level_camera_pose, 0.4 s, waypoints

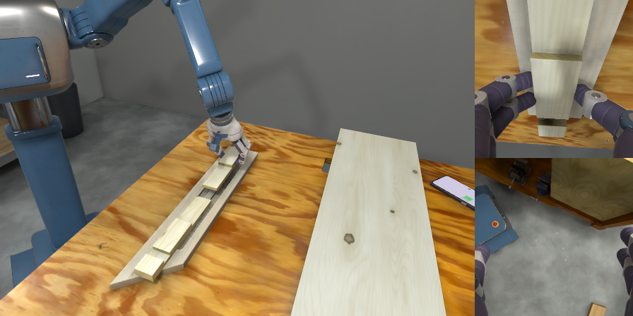R -699 322 295, 40 92 -1, 10 -6 -99, 126, tips 0 -75 146, 12 74 147, -12 74 147. L -2 471 756, 16 93 32, -93 3 37, 35, tips 0 27 146, 12 -26 147, -12 -25 147. Camera 532, 2 53 85, 100 -4 0
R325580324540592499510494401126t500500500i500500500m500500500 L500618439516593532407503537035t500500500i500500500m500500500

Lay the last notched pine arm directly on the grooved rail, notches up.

R325580324540592498510494401126 L499620439516593532408503538021t500486496i500511497m500512496
